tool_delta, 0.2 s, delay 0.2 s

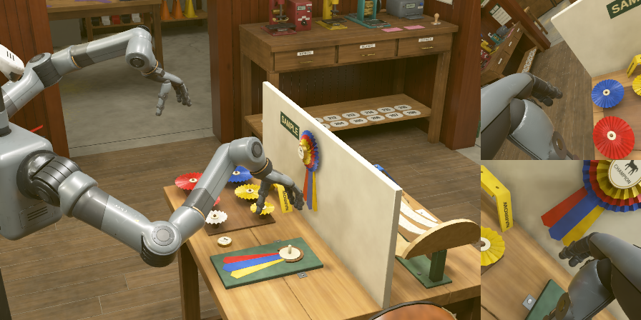R 91 876 1516, -1 100 -7, 90 4 43, 96, tips 17 -11 122, 29 105 124, 6 106 125, -18 104 121. L -226 675 1809, 0 100 0, -67 0 -74, 96, tips 17 13 122, 29 -106 123, 6 -107 125, -18 -107 121. Base. Camera 990, -1 43 90, 100 2 0

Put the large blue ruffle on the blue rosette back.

R612514493498502485500t500498499i500501500m500501500r500503500 L500500500 B500500500
